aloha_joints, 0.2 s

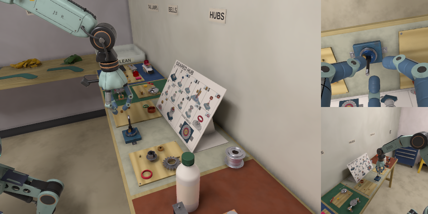R joints -7 29 85 1 54 -66, 535 77 131, 1 4 -100, 31 95 4, 27, tips 0 -22 146, 19 11 146, -19 10 146. Torso joints 146. Base. Camera 721 -580 490, -4 87 -48, 100 2 -6
[-0.124, 0.501, 1.488, 0.016, 0.941, -1.144, 0.19, 0.000, -0.022, 0.146, 0.019, 0.011, 0.146, -0.019, 0.010, 0.146, 0.146, 0.000, 0.000, 0.000]

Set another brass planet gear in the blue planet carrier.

[-0.231, 0.503, 1.505, -0.021, 0.929, -0.845, 0.19, 0.000, -0.022, 0.146, 0.019, 0.010, 0.146, -0.018, 0.010, 0.146, 0.146, 0.000, 0.000, 0.000]
